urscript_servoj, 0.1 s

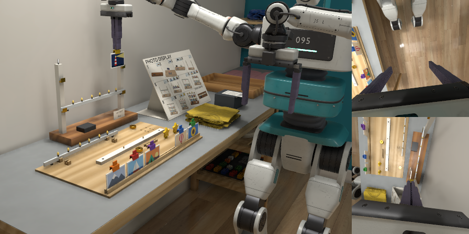R joints 11 108 -2 57 -79 108 -34, 277 -708 343, 0 1 -100, 0 -100 -1, 2. L joints 103 11 -86 85 103 -97 76, 440 -5 262, 0 0 -100, 0 100 0, 128. Torso joints 342. Base. Camera 1505 334 574, -81 -49 -31, -53 85 3
servoj([0.2007, 1.8897, -0.0314, 0.9912, -1.3874, 1.8879, -0.5879]) # right
rq_move(251) # right
servoj([1.8019, 0.1849, -1.5022, 1.4908, 1.7900, -1.6977, 1.3284]) # left
rq_move(0) # left
set_torso([0.342])
set_base([0.000, 0.000, 0.0000])

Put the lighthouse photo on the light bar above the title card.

servoj([0.2287, 1.8921, -0.1629, 0.9733, -1.3488, 1.8074, -0.6269]) # right
rq_move(255) # right
servoj([1.8022, 0.1833, -1.5020, 1.4889, 1.7902, -1.6982, 1.3279]) # left
